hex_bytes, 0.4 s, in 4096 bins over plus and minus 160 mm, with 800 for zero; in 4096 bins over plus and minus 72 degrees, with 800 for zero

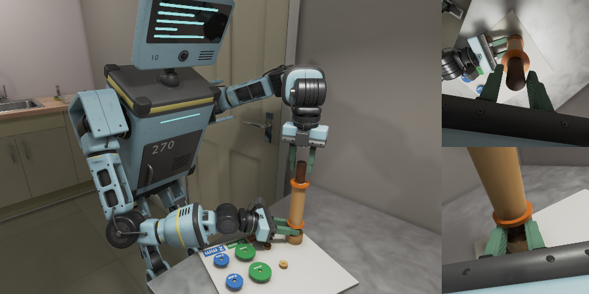R 218 524 680, 98 20 4, 4 0 -100, 25. L 222 319 680, 0 100 0, 90 0 -44, 36. Base. Camera 580, 0 35 94, 100 1 0

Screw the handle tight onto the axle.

800800800800800800D427FD8047FC805806B1BD32800800800
